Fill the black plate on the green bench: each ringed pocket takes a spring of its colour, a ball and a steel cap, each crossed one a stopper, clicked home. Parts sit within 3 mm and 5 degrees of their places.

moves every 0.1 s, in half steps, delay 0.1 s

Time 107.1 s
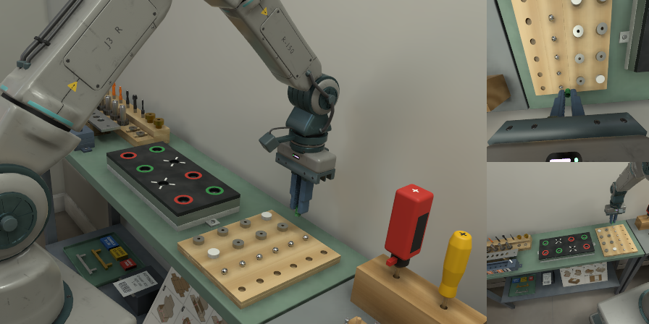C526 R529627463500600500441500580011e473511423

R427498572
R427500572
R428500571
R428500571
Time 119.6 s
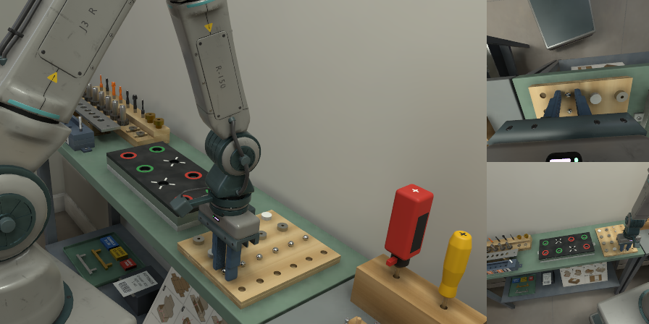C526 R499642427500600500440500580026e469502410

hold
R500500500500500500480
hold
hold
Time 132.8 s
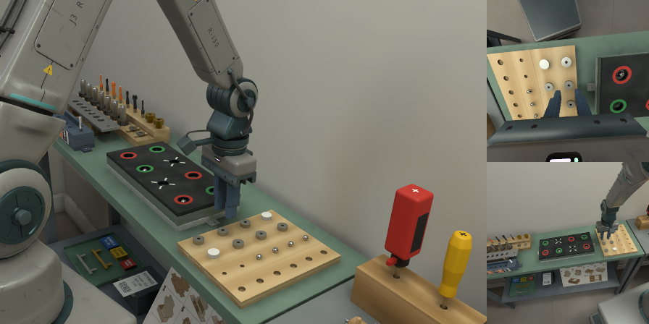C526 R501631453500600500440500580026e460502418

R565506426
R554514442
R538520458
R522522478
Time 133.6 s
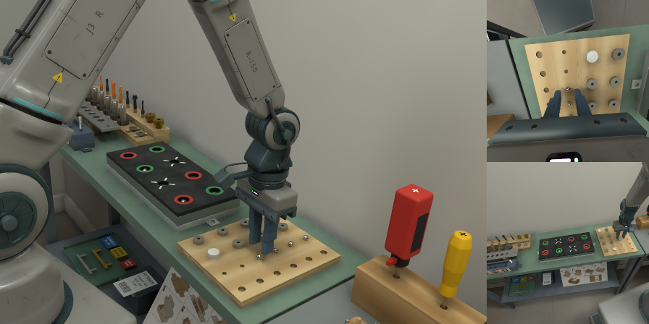C526 R514637439500600500440500580026e471504414

hold
hold
hold
R500508500
R500516500
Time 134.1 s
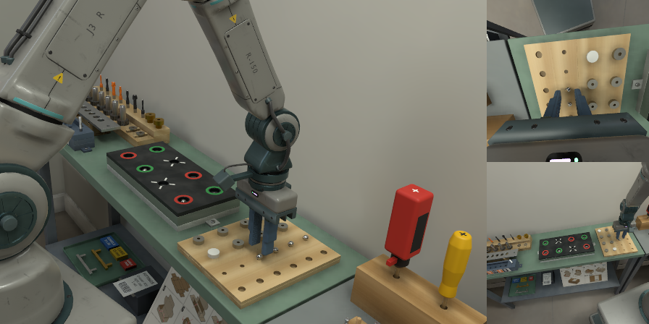C526 R514637439500600500440500580026e471505415

R500520500
R500520500
R500514500
R500508500
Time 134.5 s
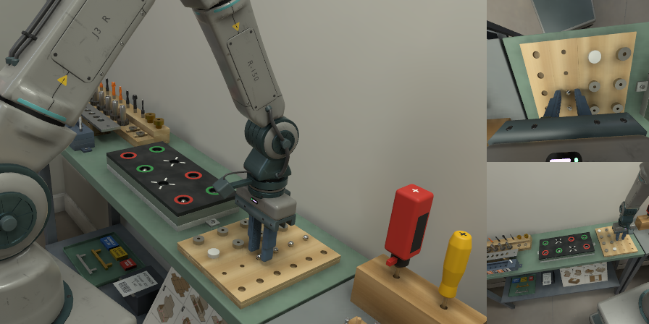C526 R514641439500600500440500580026e474507416

R500504500
hold
hold
R500498500500500500480
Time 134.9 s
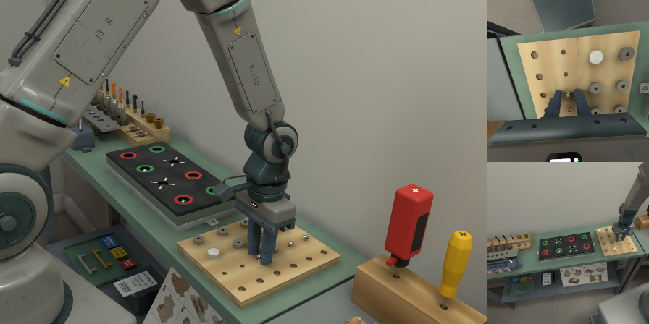C526 R514642439500600500440500580026e474508416

hold
R500500500
hold
hold
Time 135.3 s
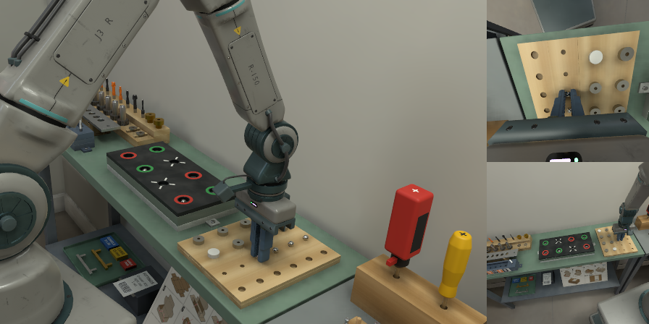C526 R514642439500600500440500580010e474507416

hold
R500490500
R498476504
R484462516
R467454534
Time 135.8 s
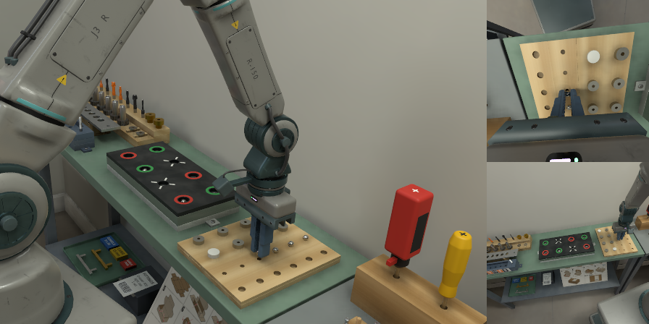C526 R513637440500600500440500580010e470505415

R450454556
R437462573
R431478579
R429492580
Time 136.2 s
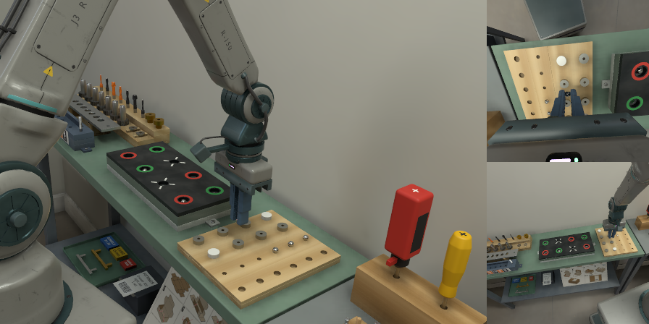C526 R500629455500600500440501580010e459501418

R429498580
R430500582
R430500582
R430500582e458516539
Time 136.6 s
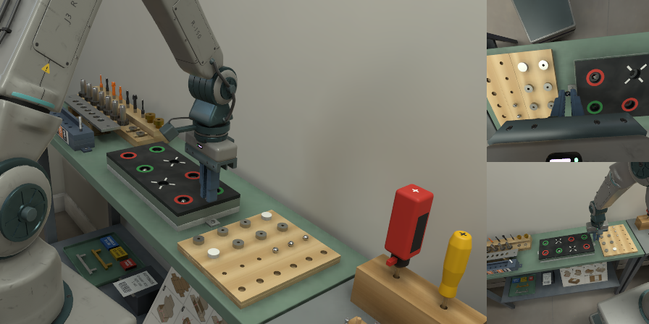C526 R485629473500600500440501580010e451503426

R429500580
R429498580
R429498580
R430500582
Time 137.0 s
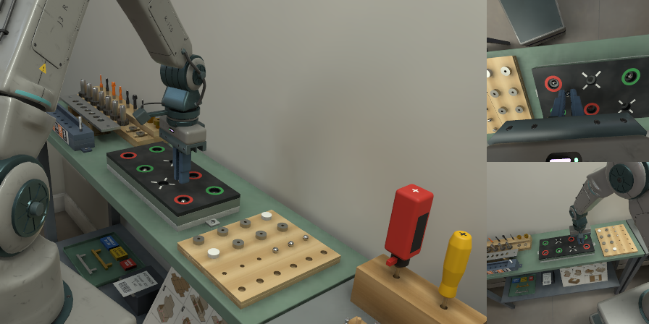C526 R469629490500600500441500580010e442507434

R429500580
R431500579
R431500579
R430500582
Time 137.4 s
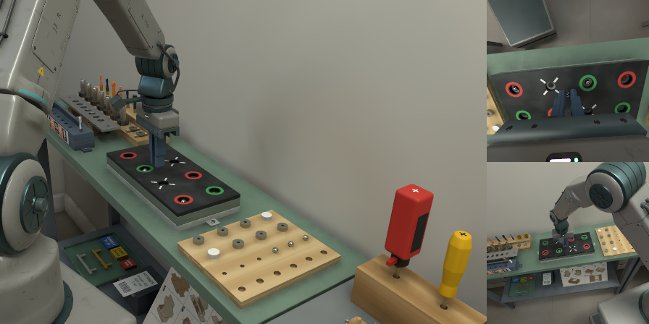C526 R454629508500600500441500580010e434514443

R432500581
R435500574
R445502564
R457504549
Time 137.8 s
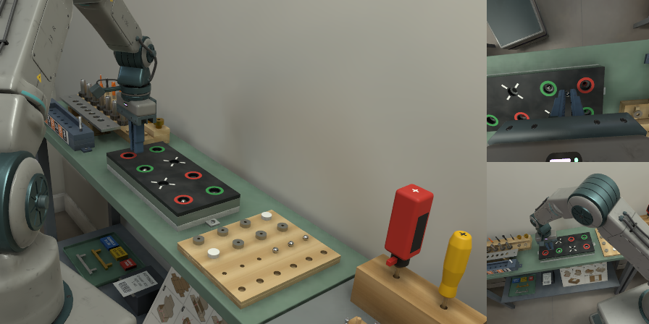C526 R440630524500600500441500580010e428523450

R474512530
R488520514
R496524505
R498524501
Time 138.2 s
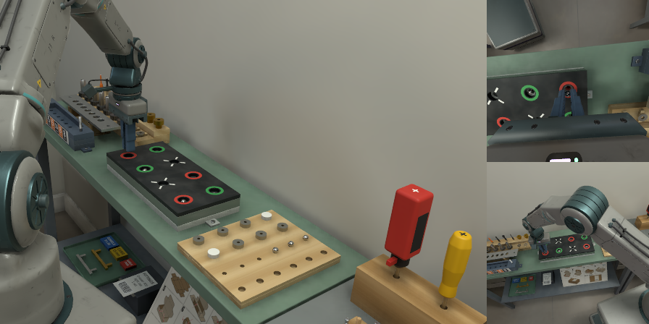C526 R436633529500600500441500580010e426528454

R500516500
R502510499
hold
hold
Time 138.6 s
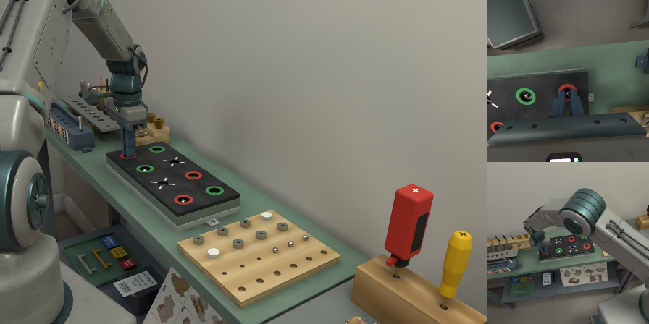C526 R436636529500600500441500580010e426529455

hold
R500498500500500500510
R500500500500500500503
hold
hold
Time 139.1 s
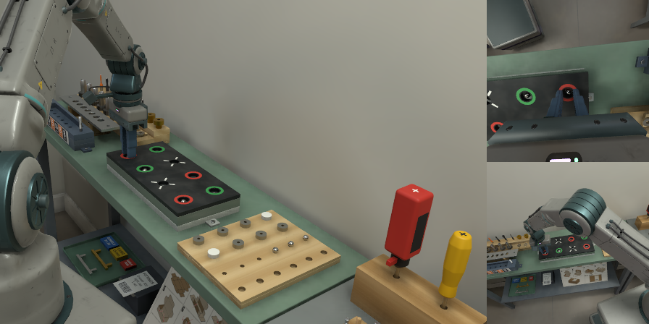C526 R436636529500600500441500580013e426529455

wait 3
R500492500
R504484495
R517478482
R535476465500500500513
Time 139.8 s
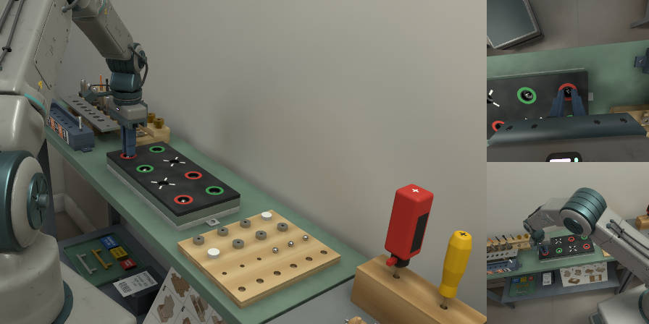C526 R437634528500600500440500580013e427527453

R556482445
R573490431
R580496424
R581498421
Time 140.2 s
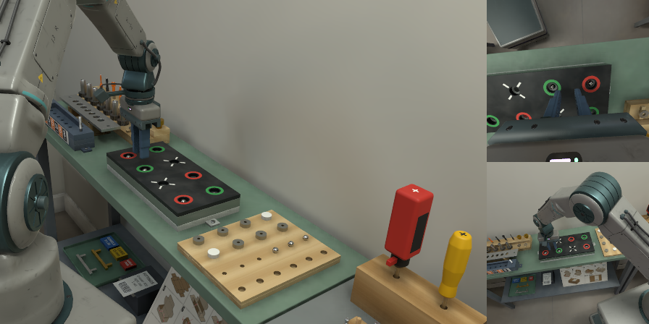C526 R450631515500600500440500580026e434517445

R579500422
R579500422
R579500422
R580500424
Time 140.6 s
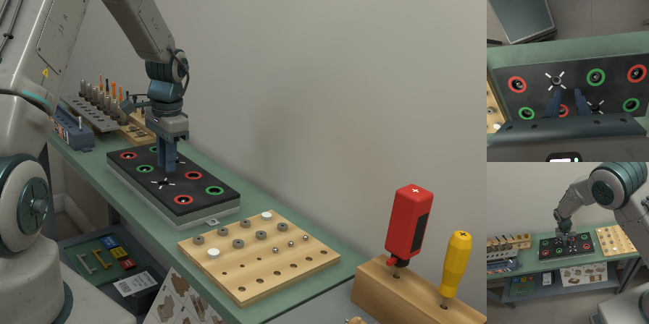C526 R467631498500600500440500580026e443510437

R580500424
R579500422
R579500422
R580500424e536490471
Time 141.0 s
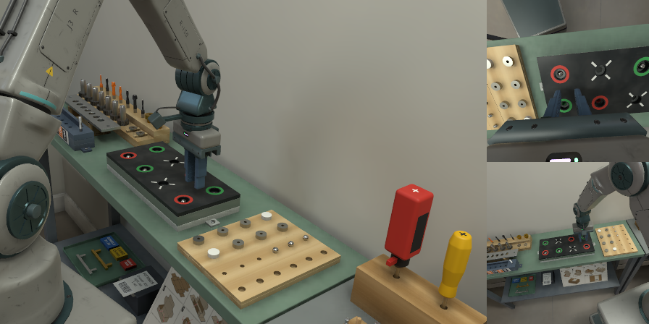C526 R485631481500600500440500580026e452506430

R580500424
R579500422
R579500422
R579500422
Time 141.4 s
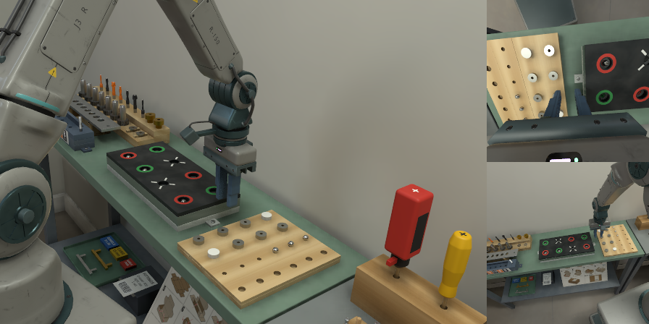C526 R502631464500600500440500580026e461505423

R577502426
R571506432
R557514447
R538520463
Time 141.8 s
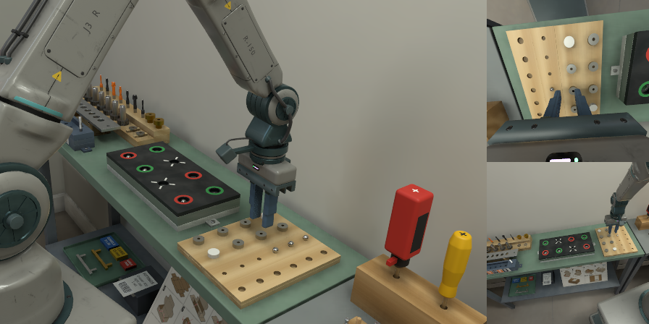C526 R518632449500600500440500580026e470506417

R521522480500500500500
R509520492
R503514498
R500508500
